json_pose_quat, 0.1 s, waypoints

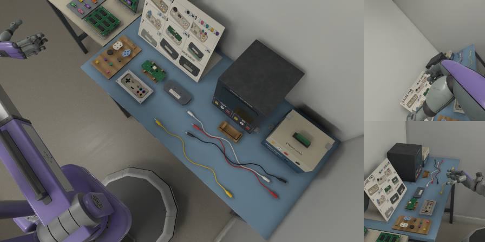R 403 533 397, 99 10 -8, 11 -99 7, 91, tips 15 -10 122, 19 103 119, 4 89 124, -13 95 122, -28 97 101. Base. Camera 324 -216 1056, 22 21 -95, 64 -77 -2
{"arm": {"position": [0.403, 0.533, 0.397], "rotation": [0.009, -0.732, -0.064, -0.678], "gripper": 0.091, "thumb": [0.015, -0.010, 0.122], "index": [0.019, 0.103, 0.119], "middle": [0.004, 0.089, 0.124], "ring": [-0.013, 0.095, 0.122], "little": [-0.028, 0.097, 0.101]}, "base": [0.000, 0.000, 0.000]}

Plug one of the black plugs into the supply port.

{"arm": {"gripper": 0.067, "index": [0.016, 0.103, 0.119], "middle": [0.006, 0.037, 0.090], "ring": [-0.010, 0.033, 0.086], "little": [-0.019, 0.036, 0.083]}}
